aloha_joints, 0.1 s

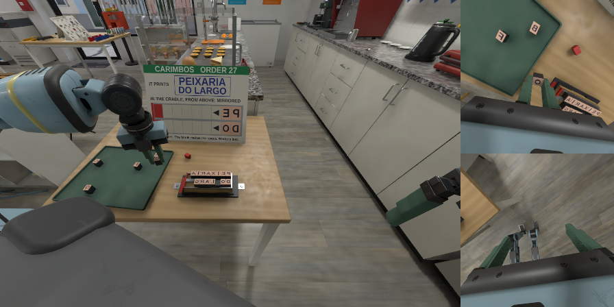R joints 137 52 -80 123 -69 103 -106, 400 -219 214, 0 0 -100, 0 -100 0, 110. L joints -32 103 65 123 95 -87 84, 414 377 93, 1 0 -100, 63 -77 0, 19. Torso joints 346. Base. Camera 208 33 449, 64 29 -71, 41 -91 0
[-0.556, 1.800, 1.126, 2.141, 1.654, -1.521, 1.461, 0.17, 2.395, 0.912, -1.404, 2.148, -1.209, 1.797, -1.850, 1.00, 0.346, 0.000, 0.000, 0.000]

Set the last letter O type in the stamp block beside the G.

[-0.590, 1.847, 1.162, 2.171, 1.671, -1.511, 1.143, 0.12, 2.396, 0.911, -1.403, 2.147, -1.207, 1.798, -1.850, 1.00, 0.345, 0.000, 0.000, 0.000]
